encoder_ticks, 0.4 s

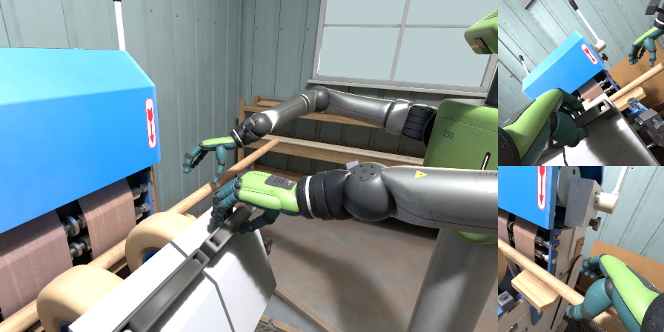R joints 98 48 -104 93 -136 42 -86, 717 -210 1088, 37 34 -87, 91 -30 27, 72, tips 15 4 125, 21 91 126, 4 90 125, -12 90 121, -27 89 109. L joints -63 129 58 105 40 -16 68, 650 149 1157, 46 -29 -84, -71 44 -54, 20, tips 16 -29 124, 22 -64 126, 4 -65 125, -13 -65 121, -28 -61 109. Camera 693 572 1422, -13 -92 -37, -99 13 4
3162,2589,862,3101,499,2527,1072,72,15,4,125,21,91,126,4,90,125,-12,90,121,-27,89,109,1333,3512,2711,3242,2507,1862,2823,20,16,-29,124,22,-64,126,4,-65,125,-13,-65,121,-28,-61,109

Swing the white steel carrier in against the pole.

3224,2643,860,3201,536,2583,1066,72,15,4,125,21,91,126,4,91,125,-12,90,121,-28,92,108,1330,3512,2713,3243,2506,1859,2827,6,18,-56,113,21,-48,119,4,-57,122,-12,-61,120,-28,-58,108
